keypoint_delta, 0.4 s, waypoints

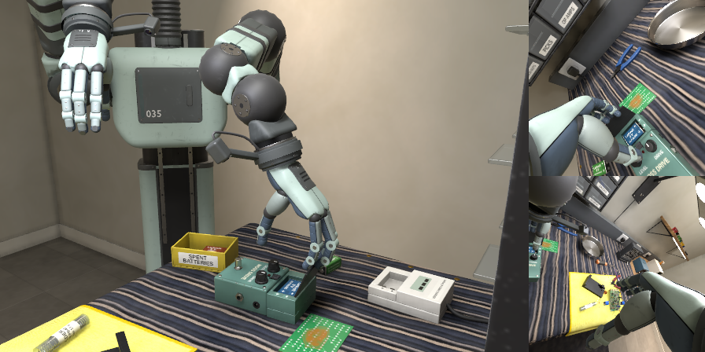R -219 83 589, 0 100 0, 17 0 -99, 81, tips 13 -10 103, 18 89 104, 3 90 105, -11 90 102. L 30 254 549, -23 97 10, -86 -25 45, 64, tips 13 -1 105, 17 -72 106, 3 -83 105, -10 -79 102. Camera 348, 0 26 96, 100 0 0

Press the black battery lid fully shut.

R499500499501501501501501501 L473513514502496499482497509t500493501i500503500m500503501r500504500
